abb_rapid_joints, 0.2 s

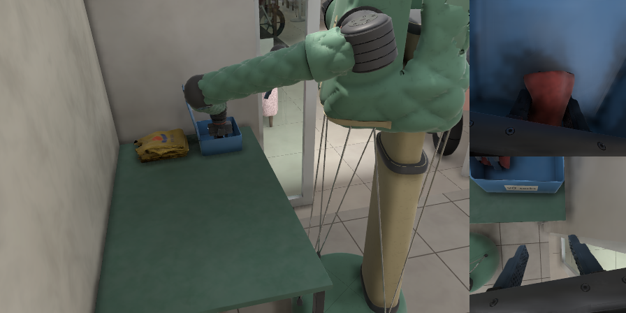R joints -35 33 30 142 38 -91 -20, 398 -511 223, 38 -7 -92, 44 -87 24, 60. L joints 73 -11 -118 73 79 -62 18, 602 -338 19, 0 0 -100, -96 -29 0, 36. Torso joints 871. Base. Camera 303 1301 923, 12 -86 -50, -99 -10 -7
T_ROB_R: MoveAbsJ [-34.5,32.6,29.7,141.8,38.0,-90.7,-20.4], vmax, fine, tool0;
T_ROB_R: g_MoveTo 60.4;
T_ROB_L: MoveAbsJ [72.9,-11.0,-117.9,73.1,79.1,-62.0,17.8], vmax, fine, tool0;
T_ROB_L: g_MoveTo 36.4;
Set_torso [871.2];
Set_base [0.0,0.0,0.0];

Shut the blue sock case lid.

T_ROB_L: MoveAbsJ [73.0,-11.0,-117.9,73.2,79.2,-62.1,17.8], vmax, fine, tool0;
T_ROB_L: g_MoveTo 60.4;
Set_base [0.2,-0.1,0.0];
